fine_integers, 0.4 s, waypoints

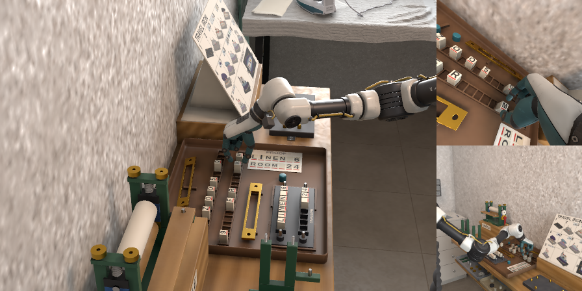R 471 -580 914, 0 1 -100, 85 -52 0, 12, tips 15 27 124, 15 65 125, 6 43 74, -10 40 65, -21 39 59. Base. Camera 1086 721 1874, -33 -77 -54, -92 40 -1
47135,-57987,91365,-27341,-15358,-11,1179,1502,2734,12422,1503,6528,12539,636,4297,7419,-1005,3976,6537,-2101,3891,5914,0,0,0

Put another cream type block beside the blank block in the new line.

47147,-57949,89598,-27373,-15374,-217,436,1508,3058,12424,1633,5769,12542,624,4318,7408,-1021,3947,6421,-2132,3917,5880,-13,-75,-5
